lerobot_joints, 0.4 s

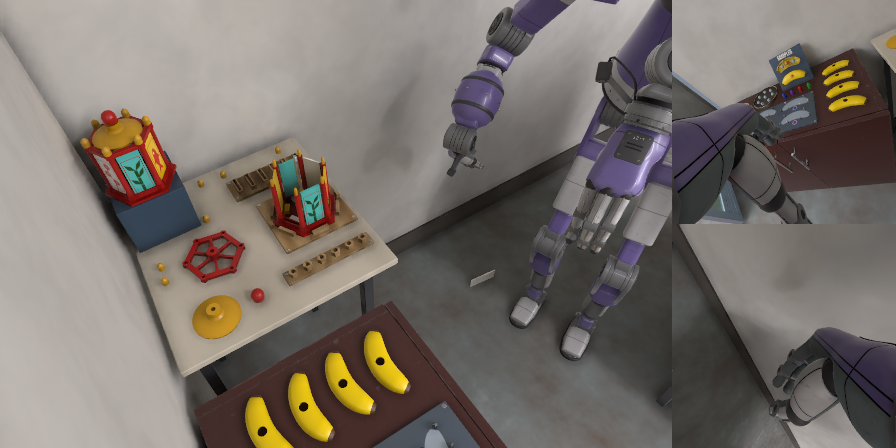R joints -5 36 -10 83 30 -96 99, 65 -367 649, -52 48 -71, -38 -87 -32, 16, tips 15 31 125, 24 62 126, 7 62 126, -10 40 66. L joints 107 23 -86 102 -126 86 -101, 531 -2 1078, 0 0 -100, -100 0 0, 96, tips 15 12 123, 21 -106 124, 4 -106 125, -13 -107 122. Torso joints 488. Base. Camera 1117 36 1632, -48 -46 -75, -61 79 -8
{"right_j1.pos": -4.6, "right_j2.pos": 35.9, "right_j3.pos": -10.0, "right_j4.pos": 83.1, "right_j5.pos": 29.5, "right_j6.pos": -96.4, "right_j7.pos": 99.2, "right_grip.pos": 16, "right_thumb_x.pos": 14.9, "right_thumb_y.pos": 31.0, "right_thumb_z.pos": 124.9, "right_index_x.pos": 23.9, "right_index_y.pos": 61.5, "right_index_z.pos": 125.7, "right_middle_x.pos": 6.7, "right_middle_y.pos": 61.7, "right_middle_z.pos": 125.5, "right_ring_x.pos": -10.0, "right_ring_y.pos": 39.9, "right_ring_z.pos": 65.7, "left_j1.pos": 107.3, "left_j2.pos": 23.1, "left_j3.pos": -85.9, "left_j4.pos": 101.7, "left_j5.pos": -126.5, "left_j6.pos": 86.2, "left_j7.pos": -101.5, "left_grip.pos": 100, "left_thumb_x.pos": 15.1, "left_thumb_y.pos": 12.0, "left_thumb_z.pos": 123.1, "left_index_x.pos": 21.1, "left_index_y.pos": -105.7, "left_index_z.pos": 124.2, "left_middle_x.pos": 4.0, "left_middle_y.pos": -106.2, "left_middle_z.pos": 125.3, "left_ring_x.pos": -12.6, "left_ring_y.pos": -106.9, "left_ring_z.pos": 121.5, "t1.pos": 487.8, "forward.pos": 0.0, "left.pos": 0.0, "turn_left.pos": 0.0}

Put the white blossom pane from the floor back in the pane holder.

{"right_j1.pos": -0.8, "right_j2.pos": 36.6, "right_j3.pos": -17.3, "right_j4.pos": 80.1, "right_j5.pos": 22.7, "right_j6.pos": -95.4, "right_j7.pos": 117.6, "right_grip.pos": 17, "right_thumb_x.pos": 14.9, "right_thumb_y.pos": 31.0, "right_thumb_z.pos": 124.9, "right_index_x.pos": 23.9, "right_index_y.pos": 61.5, "right_index_z.pos": 125.7, "right_middle_x.pos": 6.7, "right_middle_y.pos": 61.8, "right_middle_z.pos": 125.5, "right_ring_x.pos": -10.0, "right_ring_y.pos": 39.8, "right_ring_z.pos": 65.7, "left_j1.pos": 107.3, "left_j2.pos": 23.1, "left_j3.pos": -85.9, "left_j4.pos": 101.7, "left_j5.pos": -126.5, "left_j6.pos": 86.2, "left_j7.pos": -101.5, "left_grip.pos": 100, "left_thumb_x.pos": 15.0, "left_thumb_y.pos": 12.0, "left_thumb_z.pos": 123.1, "left_index_x.pos": 21.1, "left_index_y.pos": -105.7, "left_index_z.pos": 124.2, "left_middle_x.pos": 3.9, "left_middle_y.pos": -106.2, "left_middle_z.pos": 125.3, "left_ring_x.pos": -12.6, "left_ring_y.pos": -106.9, "left_ring_z.pos": 121.5, "t1.pos": 487.8, "forward.pos": 0.1, "left.pos": -0.1, "turn_left.pos": 0.0}
